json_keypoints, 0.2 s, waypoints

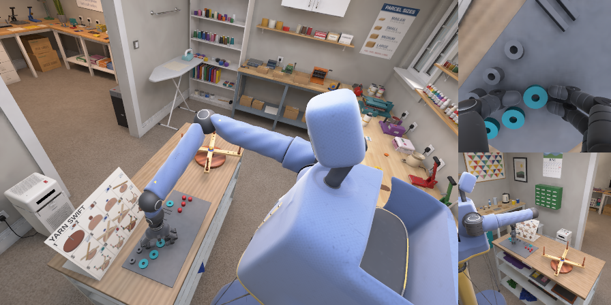R 561 210 10, 0 0 -100, -50 -86 0, 44, tips 0 -34 158, 15 32 160, -15 32 160. Base. Camera 89 475 1093, 40 -65 -65, -78 -61 13
{"arm": {"points": [561.6, 210.5, 130.2, 577.1, 237.9, 10.0, 545.0, 182.5, 10.3], "thumb": [0.0, -34.4, 158.4], "index": [15.2, 32.2, 159.6], "middle": [-15.2, 32.0, 159.6]}, "base": [0.0, 0.0, 0.000]}

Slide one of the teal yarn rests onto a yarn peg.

{"arm": {"points": [561.2, 210.7, 129.5, 574.8, 234.8, 9.4, 546.4, 185.9, 9.6], "thumb": [0.0, -29.6, 158.4], "index": [15.2, 28.3, 159.5], "middle": [-15.2, 27.6, 159.6]}}
